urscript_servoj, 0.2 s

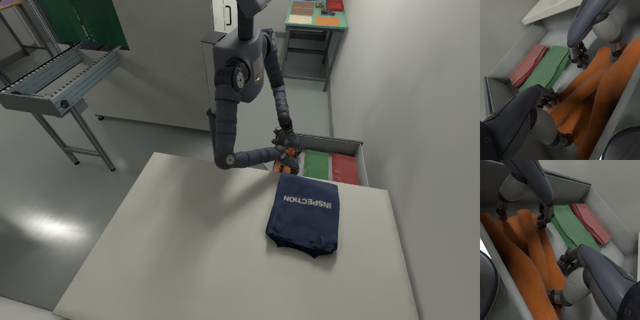R joints 14 45 -60 104 26 -42 22, 380 -148 717, -10 -2 -99, 79 60 -9, 51, tips 16 13 124, 20 80 126, 4 79 125, -13 75 122, -27 76 109. L joints 13 22 -67 102 -5 -65 57, 354 5 718, -9 -2 -100, -95 29 9, 70, tips 15 -4 125, 21 -90 126, 4 -89 126, -12 -90 122, -27 -92 108. Torso joints 761. Base. Camera 463 -1023 1767, -26 60 -75, 92 39 -1
servoj([0.2519, 0.7845, -1.0476, 1.8128, 0.4614, -0.7361, 0.3845]) # right
rq_move(119) # right
set_thumb([0.016, 0.013, 0.124]) # right
set_index([0.020, 0.080, 0.126]) # right
set_middle([0.004, 0.079, 0.125]) # right
set_ring([-0.013, 0.075, 0.122]) # right
set_little([-0.027, 0.076, 0.109]) # right
servoj([0.2228, 0.3841, -1.1756, 1.7790, -0.0845, -1.1388, 0.9940]) # left
rq_move(69) # left
set_thumb([0.015, -0.004, 0.125]) # left
set_index([0.021, -0.090, 0.126]) # left
set_middle([0.004, -0.089, 0.126]) # left
set_ring([-0.012, -0.090, 0.122]) # left
set_little([-0.027, -0.092, 0.108]) # left
set_torso([0.761])
set_base([0.000, 0.000, 0.0000])

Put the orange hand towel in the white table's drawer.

servoj([0.2463, 0.7793, -1.0369, 1.8102, 0.4481, -0.7399, 0.3988]) # right
rq_move(121) # right
set_thumb([0.016, 0.014, 0.124]) # right
set_index([0.021, 0.079, 0.126]) # right
set_ring([-0.013, 0.074, 0.122]) # right
servoj([0.2229, 0.3819, -1.1658, 1.7755, -0.0758, -1.1468, 0.9990]) # left
set_thumb([0.015, -0.005, 0.125]) # left
set_middle([0.004, -0.088, 0.125]) # left
set_little([-0.027, -0.091, 0.108]) # left
set_base([0.000, 0.000, -0.0004])
